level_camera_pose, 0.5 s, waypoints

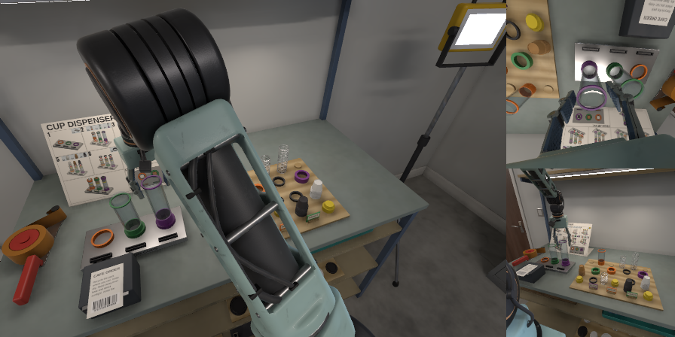R -289 499 508, -11 98 14, -76 1 -65, 70. Base. Camera 691, 0 65 76, 100 0 0
R428625377489598514424501435070 B500500500

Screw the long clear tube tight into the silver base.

R428620377500600501423501436070
